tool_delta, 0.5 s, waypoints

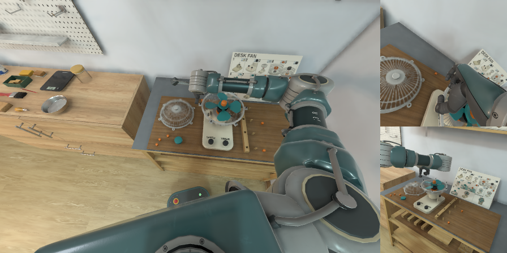R 40 520 475, 2 100 0, 19 0 98, 26, tips 16 18 107, 16 75 108, 6 44 74, -10 40 66, -22 39 59. Base. Head -14 60. Camera 724, 0 87 49, 100 0 0

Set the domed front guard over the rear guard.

R635512604499500461493t500504499i501497500m500500500r500500500l500500500
